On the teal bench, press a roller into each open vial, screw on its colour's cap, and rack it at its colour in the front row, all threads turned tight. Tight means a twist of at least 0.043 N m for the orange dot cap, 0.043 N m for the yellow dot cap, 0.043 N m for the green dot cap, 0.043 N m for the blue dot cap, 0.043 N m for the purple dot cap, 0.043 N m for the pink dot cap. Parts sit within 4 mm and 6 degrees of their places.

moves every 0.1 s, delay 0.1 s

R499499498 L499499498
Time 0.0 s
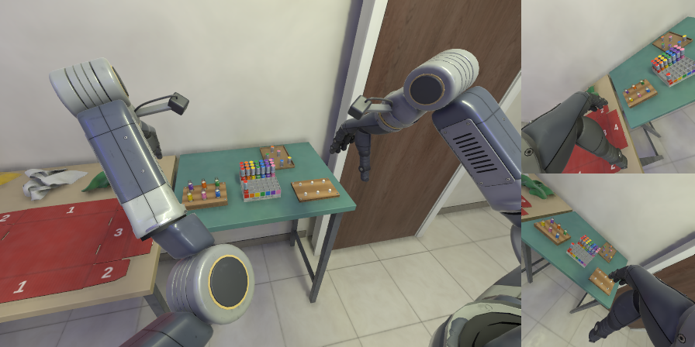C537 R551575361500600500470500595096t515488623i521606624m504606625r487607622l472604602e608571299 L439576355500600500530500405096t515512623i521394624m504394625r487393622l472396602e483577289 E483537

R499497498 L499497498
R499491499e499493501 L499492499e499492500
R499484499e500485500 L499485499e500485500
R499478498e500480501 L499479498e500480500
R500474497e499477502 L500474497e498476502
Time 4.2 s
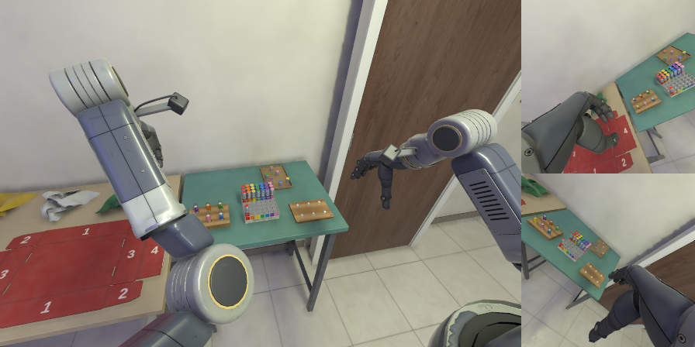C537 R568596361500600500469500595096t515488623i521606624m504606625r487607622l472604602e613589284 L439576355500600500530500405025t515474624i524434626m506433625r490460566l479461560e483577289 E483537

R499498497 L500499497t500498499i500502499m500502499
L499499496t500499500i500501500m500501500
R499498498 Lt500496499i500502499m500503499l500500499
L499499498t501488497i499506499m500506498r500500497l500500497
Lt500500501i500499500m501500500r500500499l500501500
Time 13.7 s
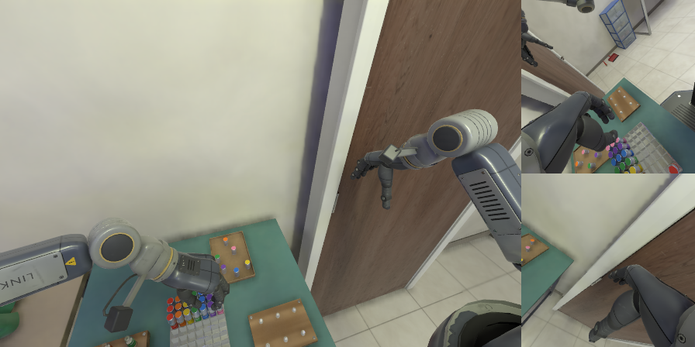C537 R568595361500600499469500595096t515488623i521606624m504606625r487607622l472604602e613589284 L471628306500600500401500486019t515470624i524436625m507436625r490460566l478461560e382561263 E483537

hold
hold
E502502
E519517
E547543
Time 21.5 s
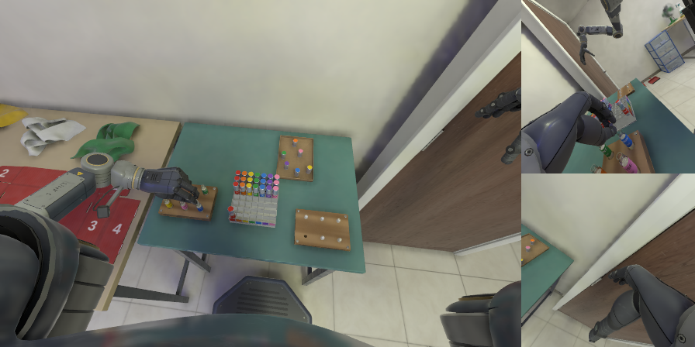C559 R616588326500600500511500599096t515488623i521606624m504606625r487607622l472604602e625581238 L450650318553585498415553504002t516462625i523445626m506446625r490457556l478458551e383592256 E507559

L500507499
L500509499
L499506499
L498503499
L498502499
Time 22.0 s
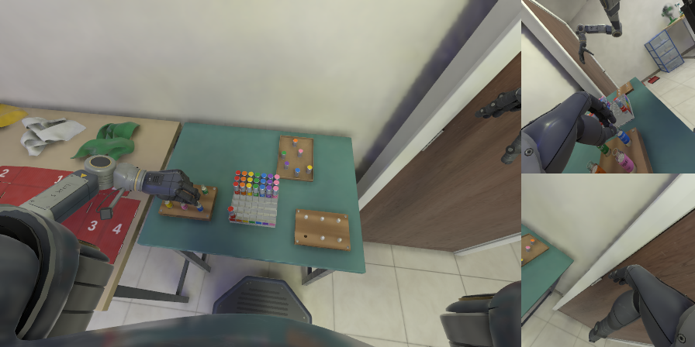C559 R616588326500600500511500599096t515488623i521606624m504606625r487607622l472604602e625581238 L450653318553585498415553504002t516462625i524445625m506446625r490457557l478458551e383593256 E507559

L498501499500500501500
L498500499
L499499499500500506500
L502499499501500513500
L505499499501500517500
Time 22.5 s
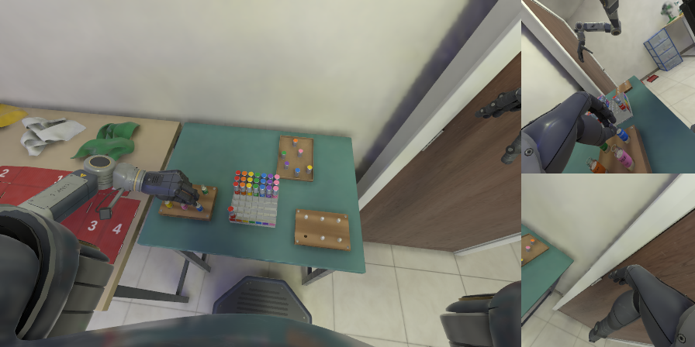C559 R616588326500600500511500599096t515488623i521606624m504606625r487607622l472604602e625581238 L449653318549587498413550504002t516462625i524445625m506446625r490457557l478458551e383592257 E507559

L506499499501500518500
L506499499501500518500
L506500499501500518500
L506500499501500517500
L507501498501500517500
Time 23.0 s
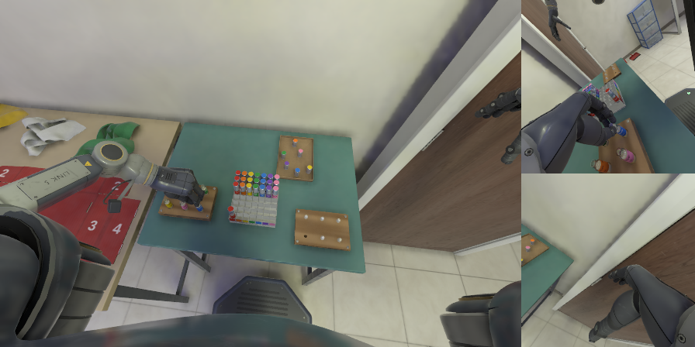C559 R616588326500600500511500599096t515488623i521606624m504606625r487607622l472604602e625581238 L451654318518598499402518504002t516462625i524445625m506446626r490457557l478458551e378578264 E507559

L506501498501500513500
L502501499501500506500
Lt499490497m499506497r500500499
Lt500488496i499505498m499507497
L499501499
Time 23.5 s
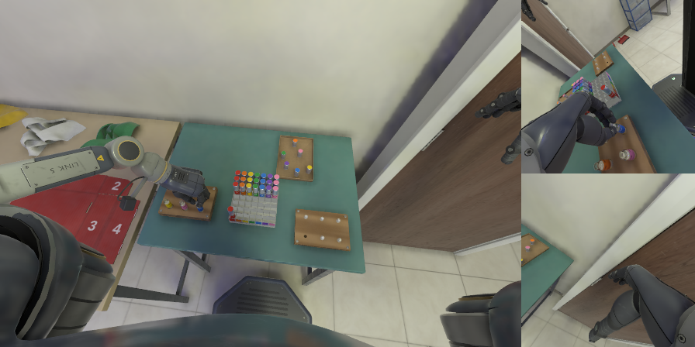C559 R616588326500600500511500599096t515488623i521606624m504606625r487607622l472604602e625581238 L453654318500600500400500505002t515462625i524445625m506446625r490457556l478458551e378568274 E507559

Lt500494498i500503499m500503498
Lt500501500i500499500m501499500r500500501
Lt500502500i500498500m501498500
Lt500503500i500497500m500497500
Lt500503500i500496500m500496500
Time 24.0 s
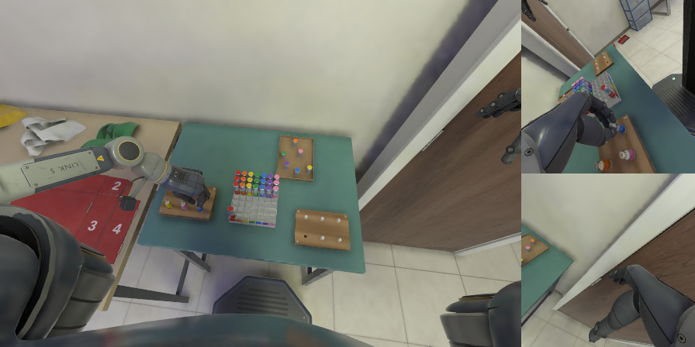C559 R616588326500600500511500599096t515488623i521606624m504606625r487607622l472604602e625581238 L453654318500600500400500505004t516464625i524444625m506446625r490457557l478458551e378568274 E507559

Lt500507499i500492500m500490500r500501502l500501501
L500499499i500494500l501502505
Lt500504500r500502506l500501503
Lm500499500l501502505
Lr500500504l501501504
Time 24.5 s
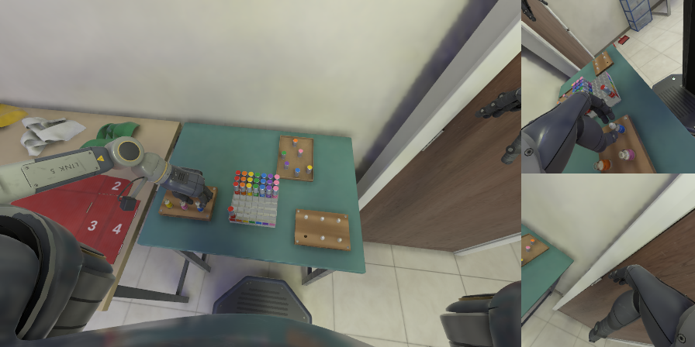C559 R616588326500600500511500599096t515488623i521606624m504606625r487607622l472604602e625581238 L453654318500600500400500505020t515471624i524436625m506436625r490459560l478460555e378568274 E507559

Lr500500503
L499499499l500500502
L499497499r500500502e499502497
L500494499r500500501l500500501
L501492498
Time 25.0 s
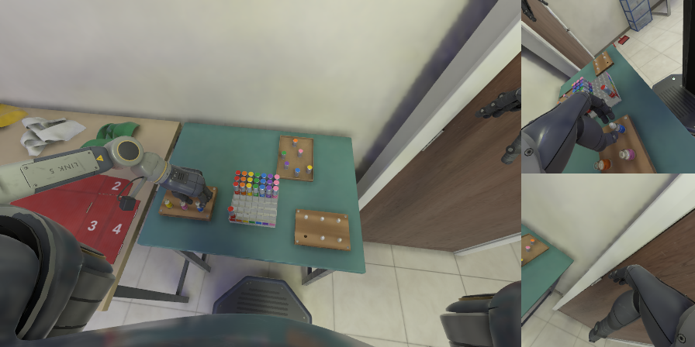C559 R616588326500600500511500599096t515488623i521606624m504606625r487607622l472604602e625581238 L453653318500600500400500505020t515471625i524436625m506436625r490459565l479461559e378568273 E507559

L502491499
L506492499
L511495498
L511499498
L506503499
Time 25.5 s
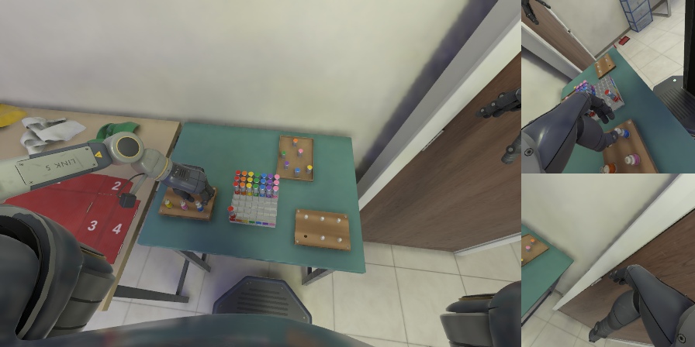C559 R616588326500600500511500599096t515488623i521606624m504606625r487607622l472604602e625581238 L456649317500600500400500505020t515471625i524436625m506436625r490459566l479461559e379566275 E507559

L503505499
L500507499
L499509499
L499512499
L499514499
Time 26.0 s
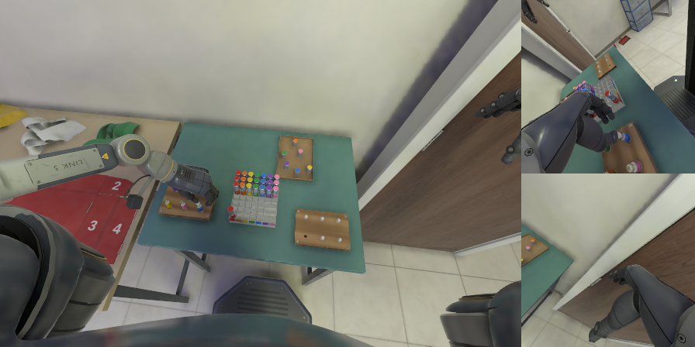C559 R616588326500600500511500599096t515488623i521606624m504606625r487607622l472604602e625581238 L457651318500600500400500505020t515471624i524436625m506436625r490459566l479461559e379567277 E507559

L499515499t501499500
L499516499
L499500501500500499500t501500501i500498500m500498500
L499500501t502500501
Lt501501501
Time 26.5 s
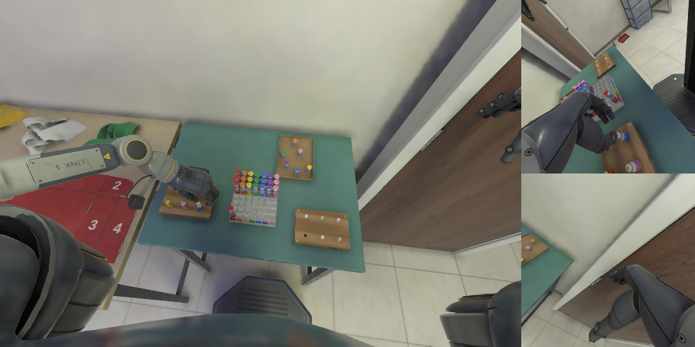C559 R616588327500600500511500599096t515488623i521606624m504606625r487607622l472604602e625581239 L457651318498600501400498504020t514471624i524436625m506436625r490459566l479461559e379565278 E507559

hold
hold
Lt500501500
hold
hold
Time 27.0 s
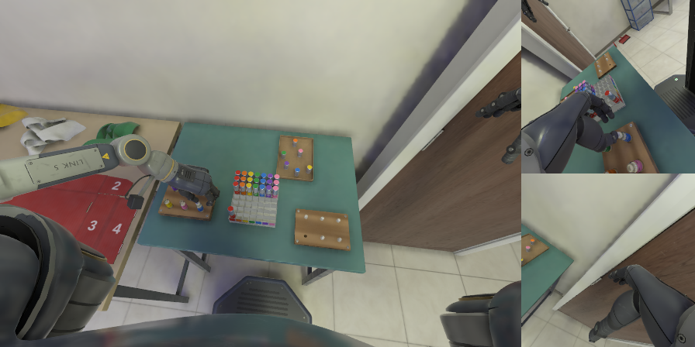C559 R616588326500600500511500599096t515488623i521606624m504606625r487607622l472604602e625581238 L458651318499600501400499504023t515472625i524434625m506434625r490459566l479461559e379566277 E507559

hold
hold
L499495499t500502500
L500488499t501500500
L506483498500502500500t500500501
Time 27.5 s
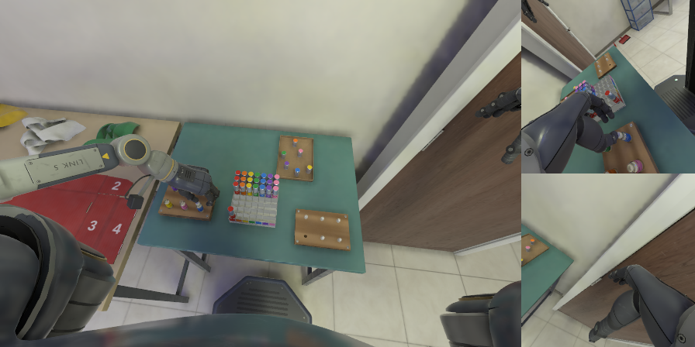C559 R616588326500600500511500599096t515488623i521606624m504606625r487607622l472604602e625581238 L457651318499600500400499504023t515472624i524434625m506434625r490459566l479461559e379566277 E507559

L516482497500504500500t500498500i500502500m500502500
L531488497500507500500t500496499i499502500
L544495496500510500500t500498499
L550499496500512500500t500496499e528506546
L551500496500512500500t500493498i500502499m500502499r500500498l500500498e533509545
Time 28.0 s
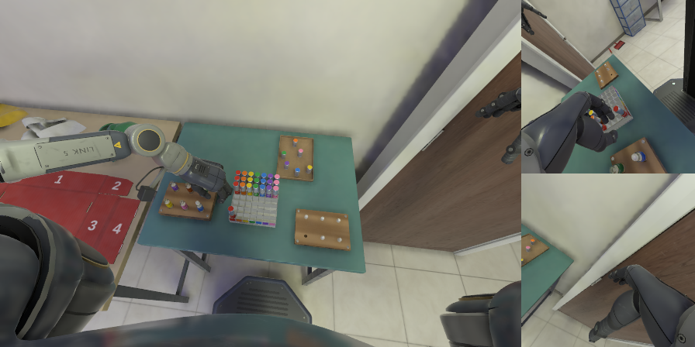C559 R616588326500600500511500599096t515488623i521606624m504606625r487607622l472604602e626581238 L470644317499600500401499514019t515470624i523436625m506436625r490459566l479461559e384562288 E507559

L550500495500512500500t501489498i500504499m500503499r500500497l501500497
L550500495500512500500t500504501i500498501m500499501r500500501l500500501
L550499495500512499500t499507502i500498501m500498501l500500502
L550499495500512499500t499508502m500498501l500500502
L550501495500512499500
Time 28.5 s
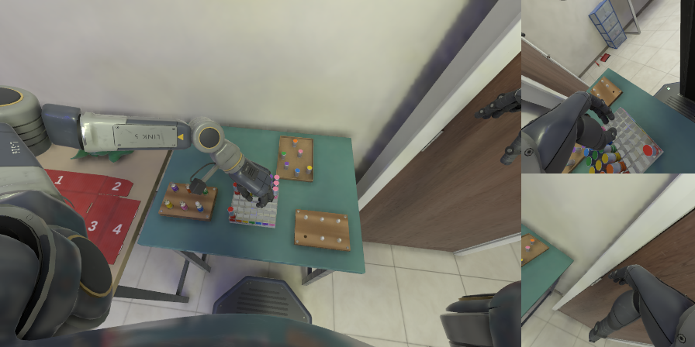C559 R616589326500600500511500599096t515488623i521606624m504606625r487607622l472604602e625582237 L498645315499600500407499537016t515468624i523436625m506436625r490460565l479461559e405566311 E507559

L550504496500512499500
L548512496500511499500
L544521496501511500500
L539529495501510500500
L534531496500508499500
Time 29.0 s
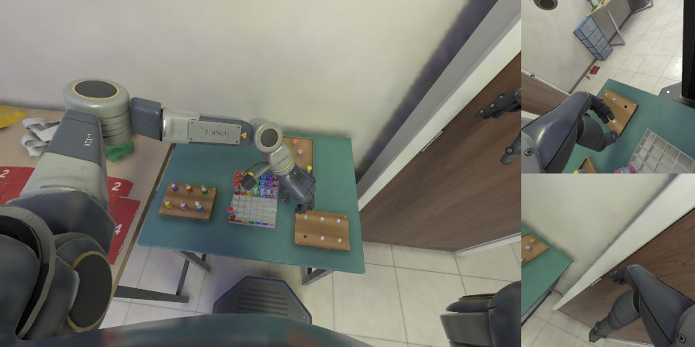C559 R616589326500600500511500599096t515488623i521606624m504606625r487607622l472604602e625582237 L525650314499600500417499556020t515470625i523436625m506436625r490459566l479461560e433573323 E507559

L521527498500505499500
L508520499
L501510499
hold
hold
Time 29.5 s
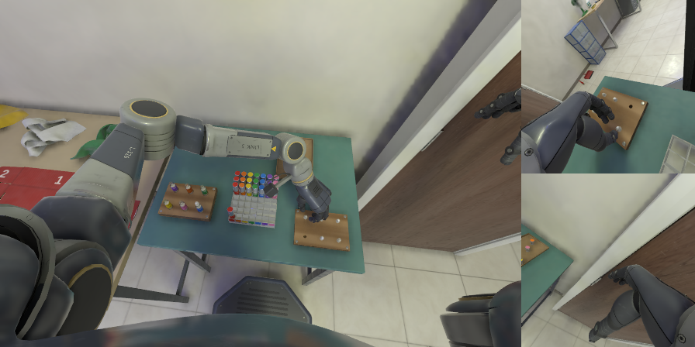C559 R616589326500600500511500599096t515488623i521606624m504606625r487607622l472604602e625582237 L535663313499600500422500563020t515471625i523436625m506436625r490459566l479461560e446583322 E507559

hold
L499505499
L498511499
L498513499
L499512500
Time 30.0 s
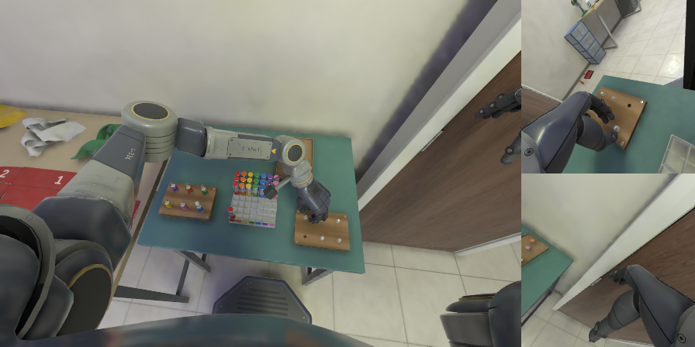C559 R616589326500600500511500599096t515488623i521606624m504606625r487607622l472604602e625582237 L535665313499600500422500563020t515471625i523436625m506436625r490459566l479461560e447584321 E507559

L499509499
L499505499t500495500i500504500m500504500
Lt500494500i500505500m500505500
L499501499t500494500i500505500m500505500
Lt500494500i500505500m500505500
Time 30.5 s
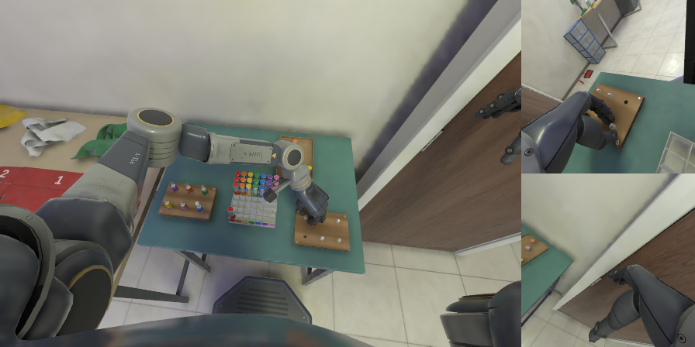C559 R616589326500600500511500599096t515488623i521606624m504606625r487607622l472604602e625582237 L535669313499600500422500563014t515468625i523439625m506439625r490459566l479461560e448587321 E507559

Lt500495500i500505500m500505500
Lt500494500i500505500m500505500
Lt500496499i500506500m500505500
L499500498t500495498i500502499m500501499
L498493499t500490497i499503498m500502498r500500499l500500499
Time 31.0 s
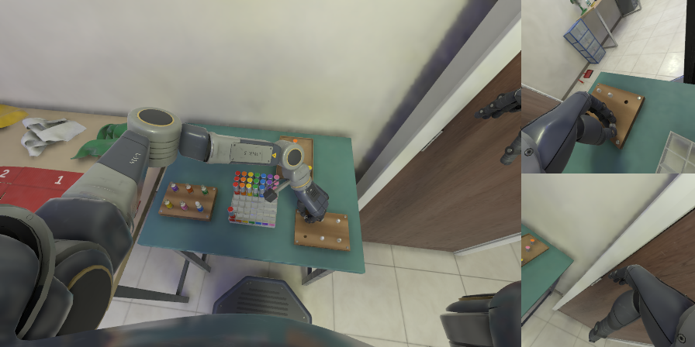C559 R616589326500600500511500599096t515488623i521606624m504606625r487607622l472604602e625582237 L535669313499600500422500563004t515464626i524445626m506445626r490459566l479461560e448586321 E507559

L495484500500500499500t501486495i499504497m499504497r500500497l500500497
L485473503500497497500t501486495m499506497l501500497e473491502
L472466505500494494500t501488496i499506498r500500497e456488500
L462464508499493493500i498507498r500500497l501499498e444488494
L457466509498492492500i498508497l500500498
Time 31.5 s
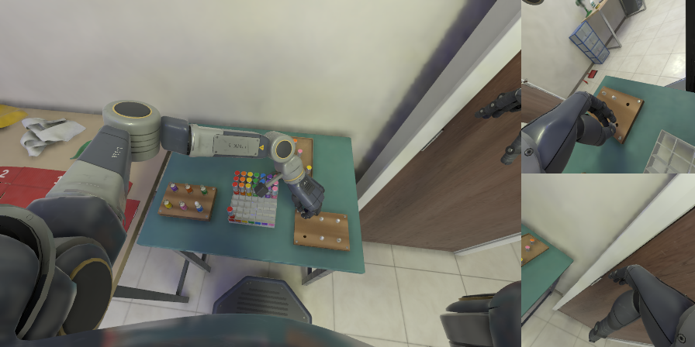C559 R616588326499600500511500599096t515488623i521606624m504606625r487607622l472604602e624581237 L531661314502600500420502561000t515460624i524444625m506446624r490459563l479461557e436582321 E507559

L456469509498491492500m500503499r500500497l500500498
L455473510498490492500i498508497r500500497l500500498
L452482511498490491500
L448491511497490491500r499499497l500499498
L447497511496490491500
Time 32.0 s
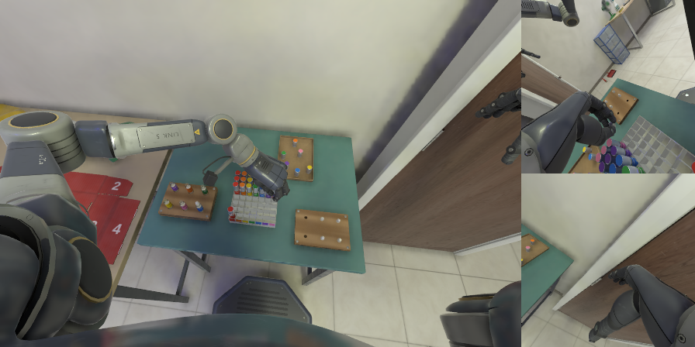C559 R616588326500600500511500599096t515488623i521606624m504606625r487607622l472604602e625581237 L506643320520598500412518544000t515460624i524444625m506446625r491460559l479460554e405579308 E507559

L447500512496490491500
L447501512496489491500t502490497r500499499l500499499
L447501512495489491500e481516455
L447500512495490491500
L447502512495491491500r500499499
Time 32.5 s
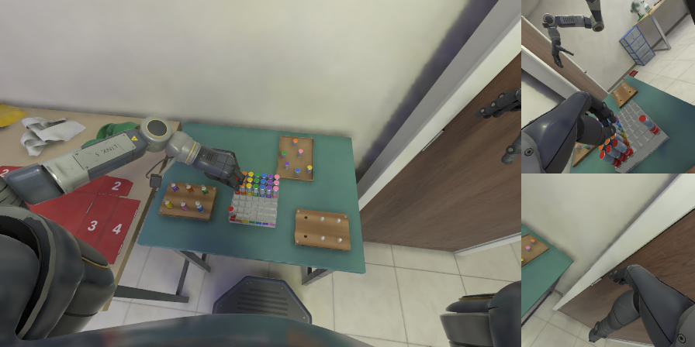C559 R616588326500600500511500599096t515488623i521606624m504606625r487607622l472604602e625581238 L478643327537593498410537524000t515460624i524444625m506446625r490458557l478459552e387587281 E507559

L449509511494491491500
L454515510494491492500
L468517507496494495500
L482515504498497497500
L494509501
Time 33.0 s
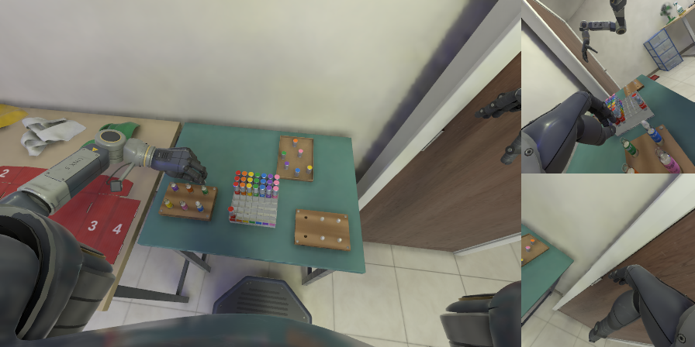C559 R616588326500600500511500599096t515488623i521606624m504606625r487607622l472604602e625581238 L455647332551586497414551507000t515460624i524444625m506446625r490457556l478459551e386593270 E507559

hold
hold
Li497509497
L499500499
L499504499
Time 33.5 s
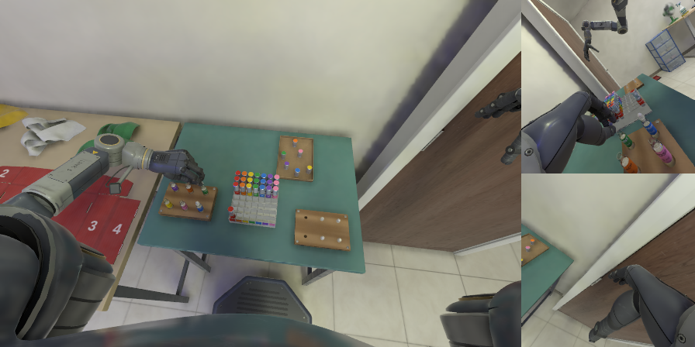C559 R616588326500600500511500599096t515488623i521606624m504606625r487607622l472604602e625581238 L452650333553585497415553505000t515460624i524444625m506446625r490457556l478459551e386595270 E507559

L499507499
L499507499
L499505499
L499503499
L498501499
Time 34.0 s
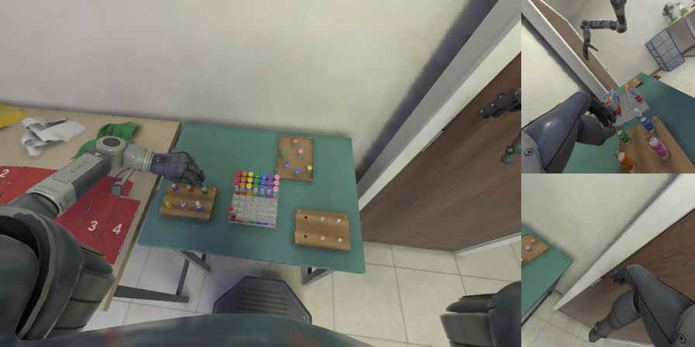C559 R616588326500600500511500599096t515488623i521606624m504606625r487607622l472604602e625581238 L452653333553585497415553505000t515461624i523444626m506447625r490457556l478459551e387596270 E507559

L498500499500500501500
L498499499500500503500
L500499499501500509500
L503499499501500515500
L505498499501500518500
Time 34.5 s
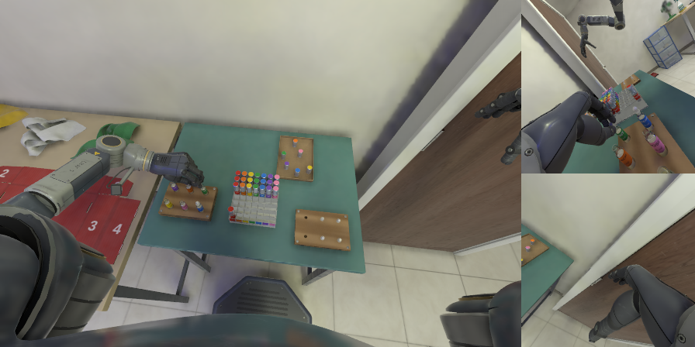C559 R616588326500600500511500599096t515488623i521606624m504606625r487607622l472604602e625581238 L451654333547588497412547505000t515461624i523444626m506447625r490457556l478459551e386594270 E507559

L506498499501500518500
L507498499501500518500
L507499498502500518500
L507500498502500517500e500476519
L506501498501500516500
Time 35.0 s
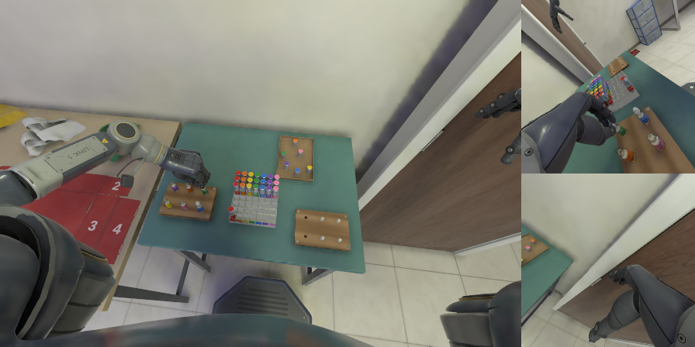C559 R616588326500600500511500599096t515488623i521606624m504606625r487607622l472604602e625581238 L453653333518598498402518506000t515461624i523444626m506447625r490457556l478459551e382580277 E507559

L504501499501500510500
hold
hold
L499500499
Lt501493497i499507497m500501499
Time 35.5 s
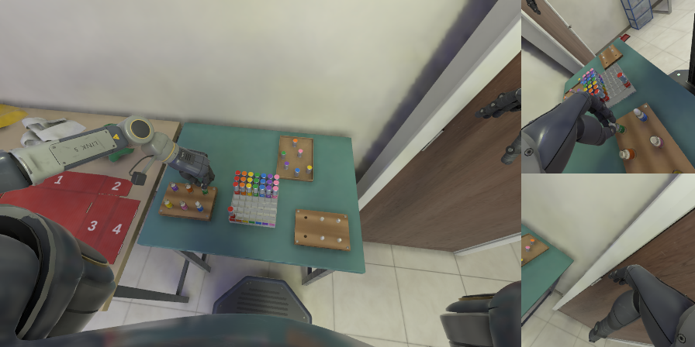C559 R616588326500600500511500599096t515488623i521606624m504606625r487607622l472604602e625581238 L454654332499600500400499506000t515461624i523444626m506447625r490457556l478459551e383573283 E507559

Lt500497499i500502499m500501500
Lt500501500i500499500m500499500
Lt500502500i499497500m500498500
Lt500503500i500497500m500496500
Lt500504500i500496500m500495500
